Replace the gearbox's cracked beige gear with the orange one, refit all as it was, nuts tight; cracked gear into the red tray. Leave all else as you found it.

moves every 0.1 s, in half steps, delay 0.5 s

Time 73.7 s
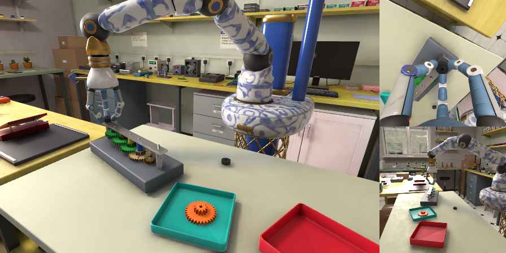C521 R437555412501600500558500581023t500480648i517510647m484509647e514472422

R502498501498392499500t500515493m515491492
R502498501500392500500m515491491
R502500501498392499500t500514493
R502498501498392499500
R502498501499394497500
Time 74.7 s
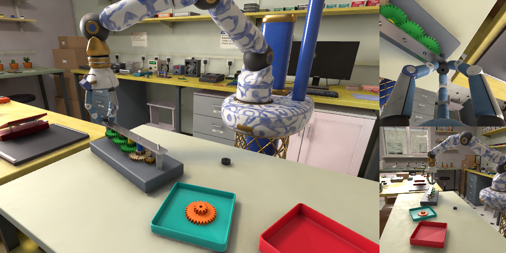C521 R436555412500600500413500550020t500482647i516509646m485509646e511466431

R500498500498394499500
R500498500500392500500
R500500500500392500500
R500498500498392499500
R500498500499392497500
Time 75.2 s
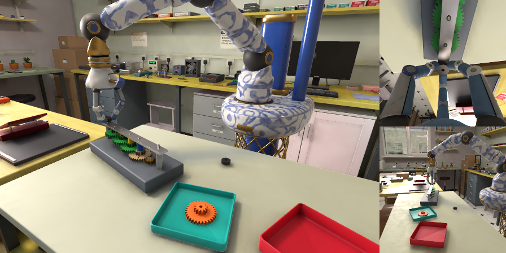C521 R437555412500600500412500453020t500483646i516510646m484510646e508464437

R500498500500394500500
R500498500500392500500
R500498500498392499500
R500498500498394499500
R503498499498394499500
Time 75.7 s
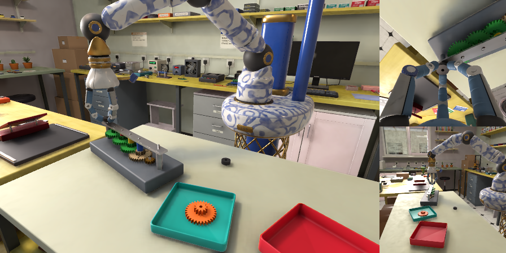C521 R436555412500600500492500400020t500482646i515510646m484509646e506464443

R503498499498392499500
R501498498498392499500
R501498498498392499500
R503498499497400501500
R503498499499436502500
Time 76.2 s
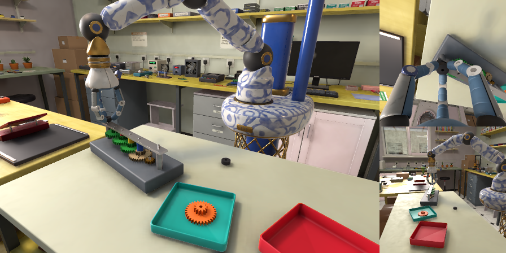C521 R436555412500600500580500440020t500482646i515510646m484509646e503464449

R503498499500478500500
hold
hold
Rt500507497i492495496m509496496
R503496499500508500500t500501500i499500500m501500500
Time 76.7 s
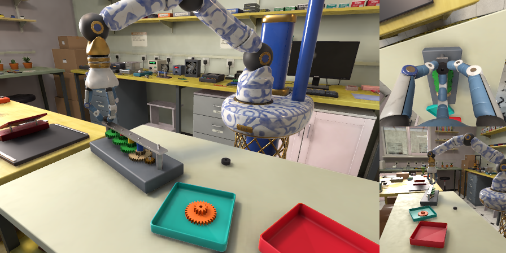C521 R436555412500600500594500533020t500482647i515509646m484509646e500465455

R503496499500522500500t500499500i501500500m499500500
R503498499500540500500t500499500i501501500m498501500
R500498500500568500500t500498499i501501499
R500498500500592500500t500498499i501502499m497501499
R500500500503604499500t500497500i503502500m497501500
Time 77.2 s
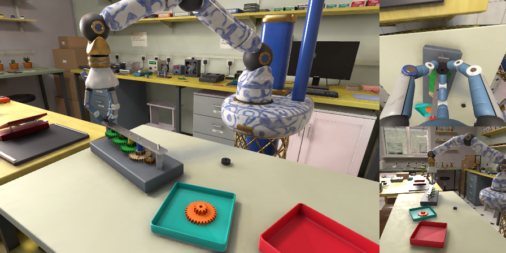C521 R436554412500600500591500542021t500481647i516509647m484509646e500465455

R500500500503606499500t500498500
R500500500502606501500t500498500
R500500500502606501500m499501500
R500500500500606500500i501500500
R500500500500606500500m499501500
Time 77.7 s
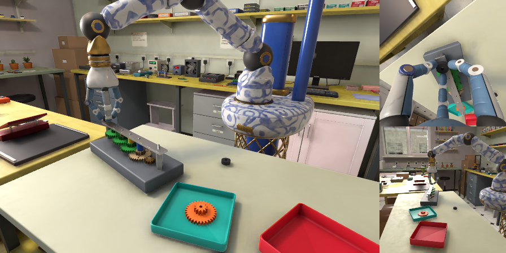C521 R437554412500600500599500484027t500478647i518511646m482510646e501464452

R501500503502606501500
R500500500502606501500
R500500500502608501500
R500500500502606501500
R500500500500606500500e511504472
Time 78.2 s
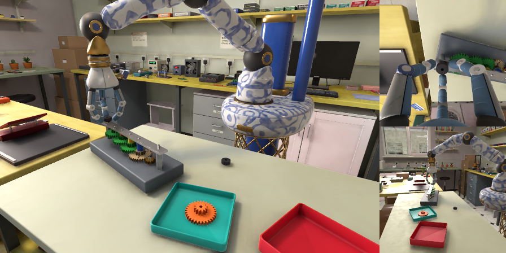C521 R436554412500600500541500409032t500475647i521512647m480512646e504464447

R500500500500606500500
R500500500502606501500
R500500500502606501500
R500498500500606500500
R500498500500606500500
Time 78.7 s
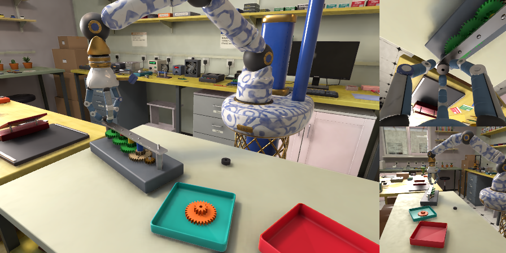C521 R437554412500600500446500416032t500475647i521512647m479512646e507464441

R501500503502606501500
R500500500502606501500
R500500500502606501500
R500500500502606501500
R500500500502606501500
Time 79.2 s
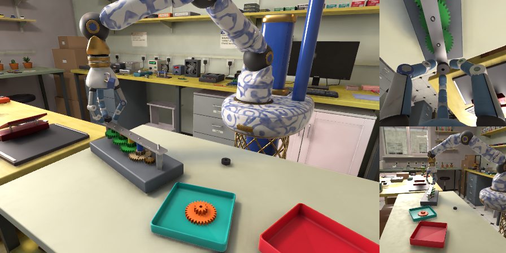C521 R436554412500600500400500500033t500475647i521512647m479512646e510465434

R500500500502606501500
R500500500500606500500
R502500501499606502500
R499500502502606501500
R500498500502604501500
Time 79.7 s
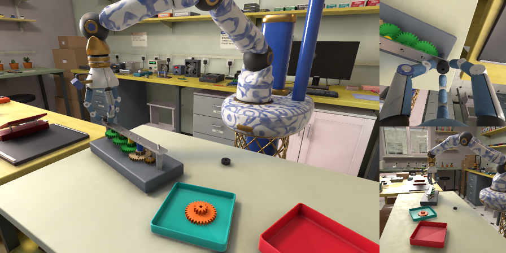C521 R437554412501600500446500584033t500475647i521512647m479512646e512468429

R500500500502606501500
R500500500502606501500e508520477
R500500500502606501500
R500500500502600501500
R501500503500562500500
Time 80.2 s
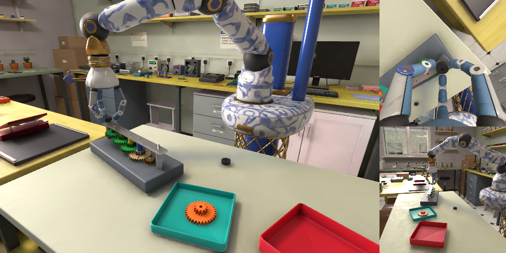C521 R436554412501600500541500591033t500475647i521512647m479512646e513471424

R500500500500522500500
hold
hold
hold
hold
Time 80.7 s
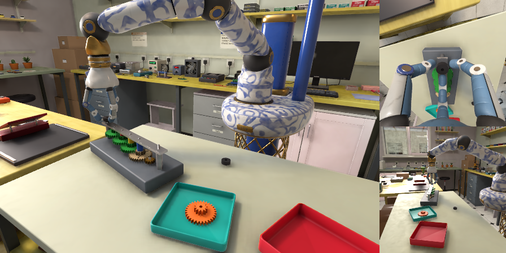C521 R436554412500600500598500521033t500475647i521512647m479512646e515475419

Rt500505500i495497500m504498500
R500500500498498499500
Rt500505500
R500500500500496500500t500505500i495497500m504498500
Rt500503500i499500500m499500500
R501500498500494500500t500505498i493496497m506497498
R501500498500482500500t500509495i487492493m512493494
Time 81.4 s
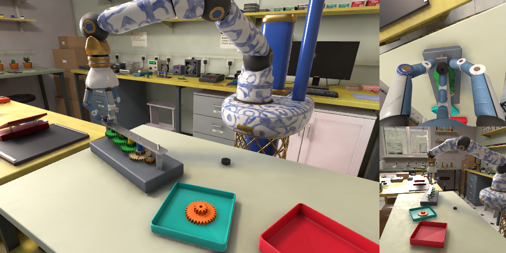C521 R436554412500600500598500517031t500476647i520512647m479512646e515475418

R502500501500464500500t500511494i485491491m514492492
R502500501498434499500t500508496i489492494m510494495
R500498500498406499500t500509496i488492494m510494495
R500498500499394502500t500510495i488492493m511495494
R501498498499392502500t500512494i486491492m513494493
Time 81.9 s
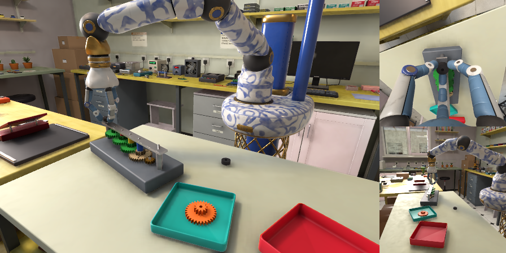C521 R436554412500600500598500521023t500481647i516510647m482510646e515475419

R501498498498390499500t500513494i485490491m514493492e495488516
R500498500498390499500
R502498501500390500500
R502498501500392500500m513492493
R502498501498392499500
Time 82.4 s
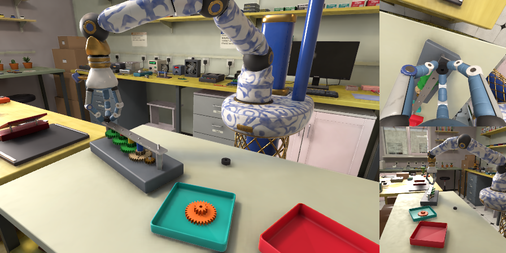C521 R436555412500600500564500577020t500481646i515509646m484509646e514472422

R502498501498392499500
R502498501498390499500
R502498501500390500500
R502498501500392500500
R502498501498390499500
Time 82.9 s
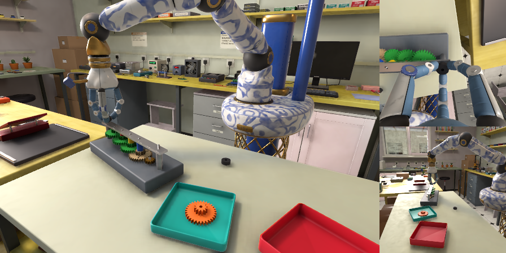C521 R436555412500600500467500594020t500482646i515509646m484510645e513468427

R502498501499390497500t500512495i485488491
R502498501500392500500
R502498501500392500500
R502498501498390499500e494496517
R502498501498390499500
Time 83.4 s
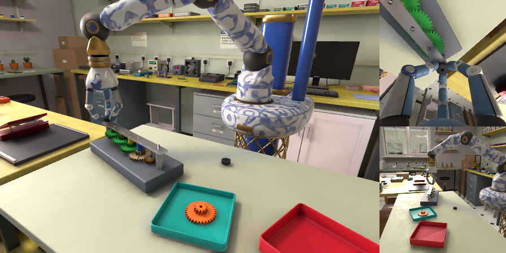C521 R436554412500600500402500522020t500482646i515510646m484510646e510465433

R502498501500390500500
R501498503500392500500
R501498503500392500500
R500498500498392499500
R500496500498392499500
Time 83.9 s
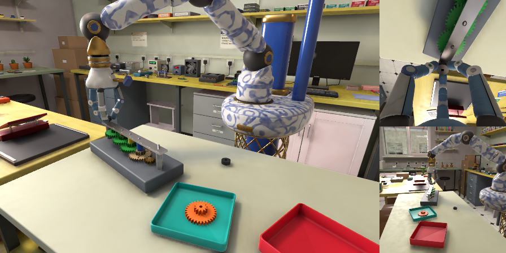C521 R436554412500600500431500428020t500482646i515509646m484510646e508464439

R500496500500390500500
R500498500500396500500
R500496500498422499500
R500494500497450501500
R500494500499476502500
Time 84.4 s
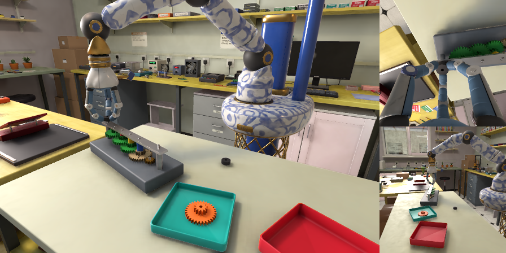C521 R436554412500600500525500403020t500482646i515509646m484510646e505463445

R500498500500492500500
hold
hold
R502488501
R502480501t500512494i486489491m512491493
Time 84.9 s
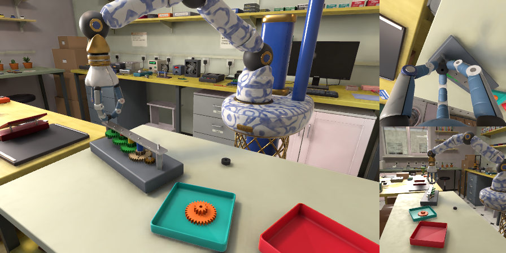C521 R436553412500600499587499451020t500482646i515509646m484510646e503463450

R504474501500502500500
R511474502500506500500
R536480507500514500500
R563488513500524500500
R583492518501530498500
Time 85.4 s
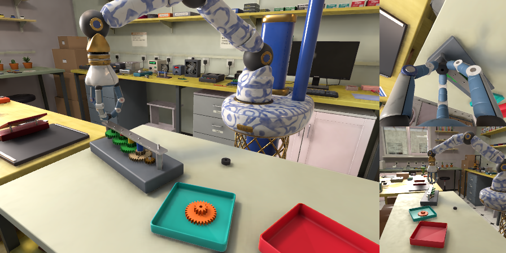C521 R436552412500600500589499454020t500482646i515509646m484510646e503463450

R591496521501534498500
R594498520501536498500
R595498519501534498500
R595504519501534498500
R592514519501536498500
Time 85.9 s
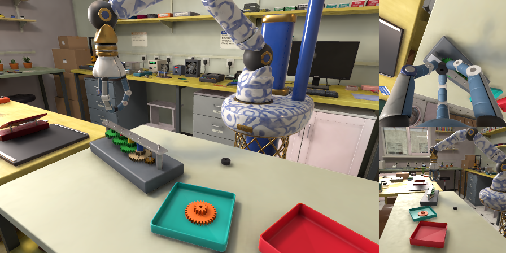C521 R444547414500600499583500445020t500481646i515508646m484509645e510455452

R586528518501536498500
R580544516501534498500
R567562515501534498500
R552574512501534498500
R535584508501534498500
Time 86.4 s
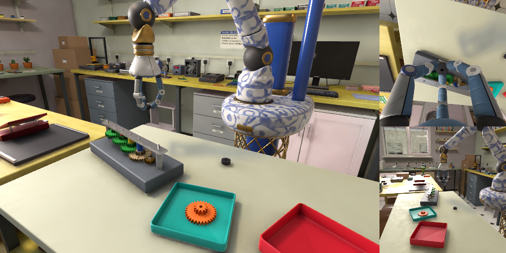C521 R469547419500600499562500421020t500481646i515508646m484509645e527441456

R521584504500532500500
R509568501500526500500
R504548501500518500500
R500528500
R500516500t500514494i487489492
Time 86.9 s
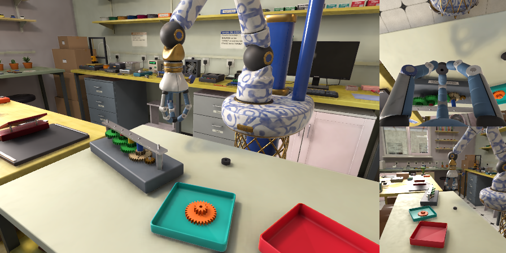C521 R489561423500600500533500405020t500481646i515508646m484509645e534438455

hold
hold
hold
hold
hold
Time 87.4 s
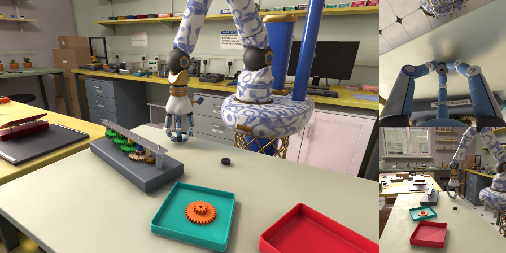C521 R492577424500600500513500401020t500481646i515508646m484509645e525445447

R501500498
hold
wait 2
R500498500t500507497i493494496m506496497
Rt500501500i499500500m501500500
R500498500t500499500i501500500m499500500
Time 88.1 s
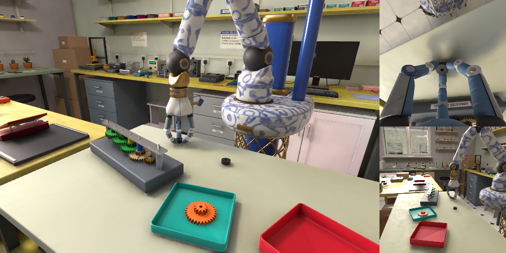C521 R492578424500600500513500401020t500481647i515508646m484509645e525445447

Rt500498500i501501500m499501500
Rt500498499i502501499m498501499
Rt500498500m498501500
Rt500492500i508505500m492504501
Rt500491500i509505501m492505501
Ri508505501
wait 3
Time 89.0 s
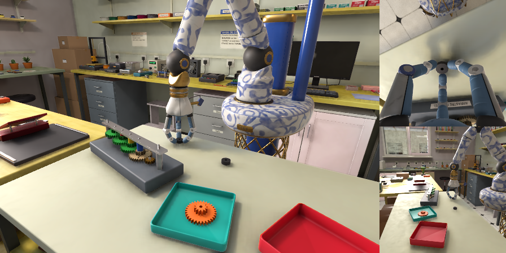C521 R492578423500600500513500401027t500478647i518510646m481511645e525445447

R500492500
R500478500
R498456499500508500500
R497436498500520500500
R489422491500530500500
R480420482501534498500
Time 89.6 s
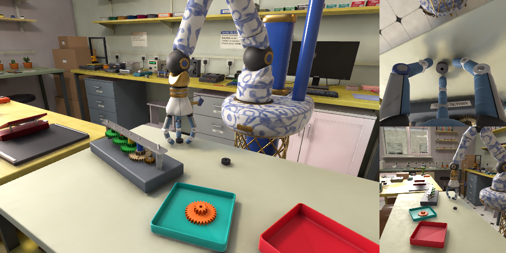C521 R492578423500600500513500401045t500469647i527515647m474515646e525445447

R470428469501536498500
R459440457500536500500
R449456446502534501500
R443474441502534501500
R439490436500536500500
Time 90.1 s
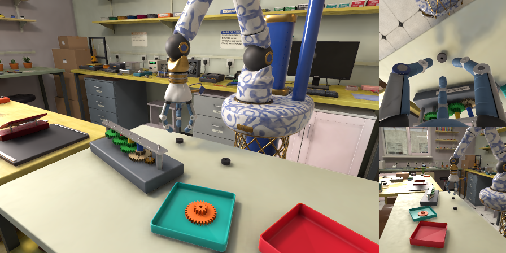C521 R491564423500600499500499400045t500469647i527515647m474515646e534439451

R439498436500536500500
R439500436500534500500
R439502436499534502500
R442506439499534502500
R449510446499530502500
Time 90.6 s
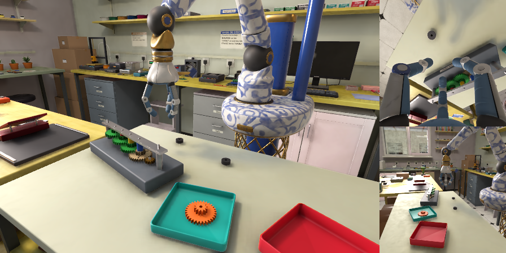C521 R479550411500600500467500405045t500469647i527515647m474515646e534440448

R463512462499520502500
R482512484499510502500
R497510498
hold
hold
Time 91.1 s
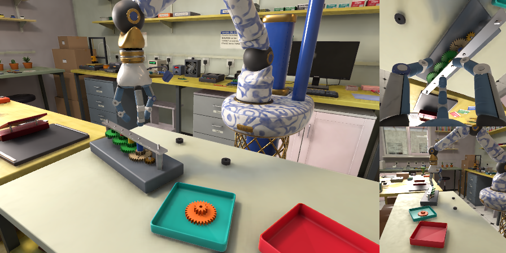C521 R463550393501600500438501421045t500469647i527515647m474515646e523453435

hold
hold
hold
hold
R498512499
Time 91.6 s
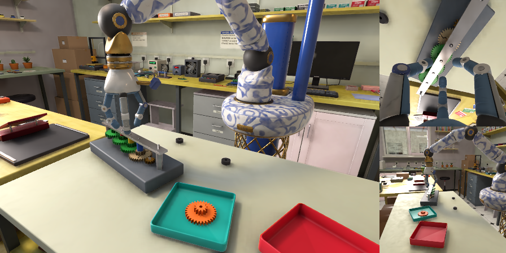C521 R458552388500600500431500428045t500469647i527515647m474515646e519458431

R498522499
R500528500
R502526504499500502500e501506491
R504516505
R507506504
R507500507
R505500508
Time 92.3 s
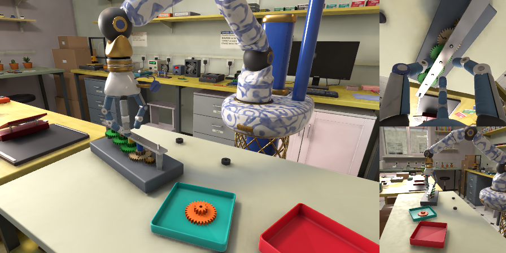C521 R458555388500600500431500428045t500469647i527515647m474515646e519459430

R504500505m499499500
hold
Ri500497499
Rm499497500
Rt500509500i500496499
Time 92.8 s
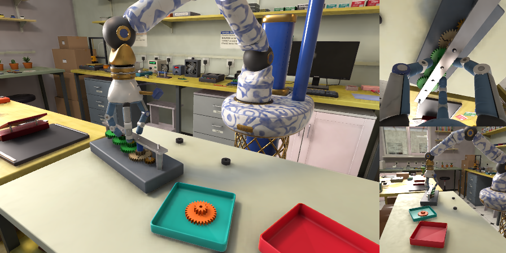C521 R459559389500600499431499428046t500469647i527516647m474516646e520459430

Rt500517500
Rt500516500
hold
Rt500509499
Rt500512497
Rt500516495m500496500
hold
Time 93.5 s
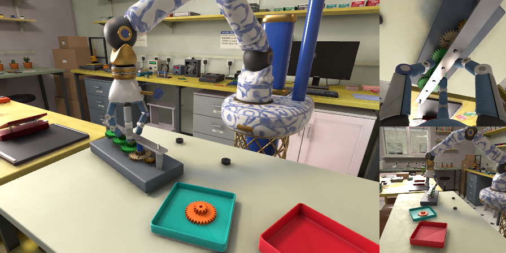C521 R460559390499600499431499428042t500477647i527518646m473517647e520459430

Rt500503498
Rt500503495
Rt500505493
Rt500508491
Rt500512492
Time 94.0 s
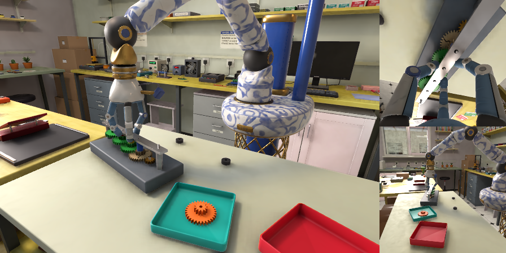C521 R460559390500600500431500428039t500484649i527519647m473519647e520458430

Rt500515494
hold
R500498500
R500492500
R500486500
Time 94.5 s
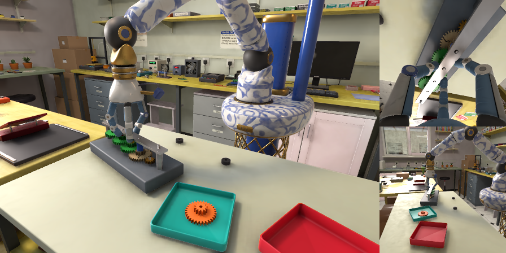C521 R460559390500600500431499428039t500483645i527519647m473519647e520459430

R500482500
R500480500
R500478500
R500480500
R500482500
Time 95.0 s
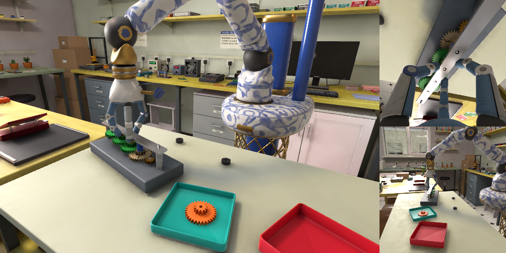C521 R460558390500600500431500428039t500485645i527521647m473520647e520458430

R500484500
R500490500
hold
hold
hold
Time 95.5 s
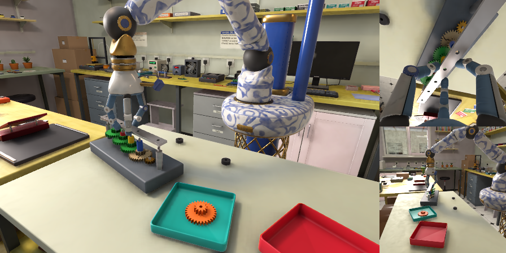C521 R460553390500600500431499428039t500486645i527521647m473521647e521456431

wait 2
R511492505
R527486510
R551486517499502502500
R570492521498502503500
R576494526
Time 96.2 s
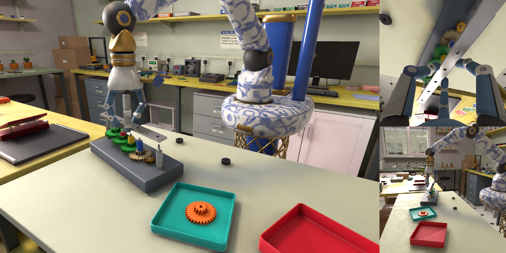C521 R460551390500600500431500428039t500486645i527521647m473521647e522456431

R576496526497500501500
R576498526497500501500
R579500525499500502500
R577504524499500502500
R575510525499500502500
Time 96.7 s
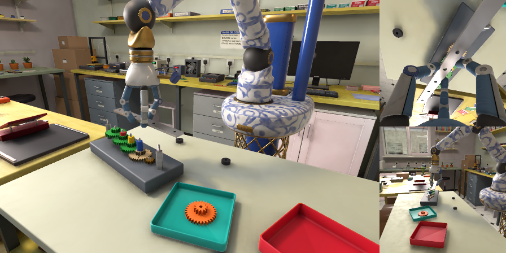C521 R472549394498600498431497428039t500486645i527521647m473521647e529448435

R572520525499500502500
R567532522
R559546519497500501500
R547558516
R535566513
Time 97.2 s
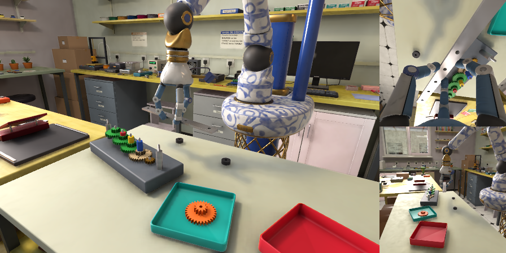C521 R492550401495600496431494428039t500486645i527521647m473521647e543438444

R523572508
R512564503
R504550501
R502532501
R500518500
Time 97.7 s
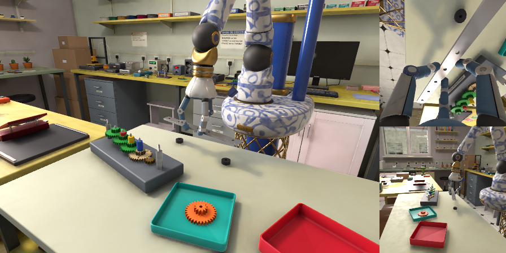C521 R508562406494600494431492429039t500486645i527521647m473521647e548436447

hold
hold
hold
hold
Rt500491500i519511500m481511500
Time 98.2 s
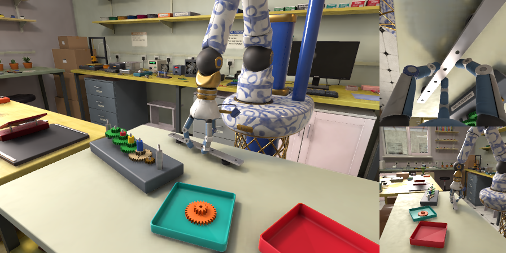C521 R511576406494600494431492428039t500486645i527521647m473521647e541442437

Rt500486500i524514501m476514501
Rt500482499i525515500m475515500
R499500502t500493501i516508498m484508498
Rt500503501i503498498m497498498
Rt500507502i497494499m503494499
Ri495494500m505494500
